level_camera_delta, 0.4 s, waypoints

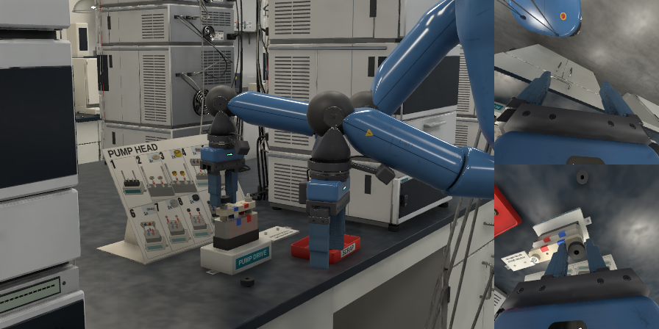R -56 340 1446, 0 100 0, -74 0 -68, 36. L 130 324 1009, 0 100 0, -36 0 -93, 94. Base. Camera 506, 0 18 98, 100 0 0

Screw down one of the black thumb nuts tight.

R501500500500390500500 B500500500
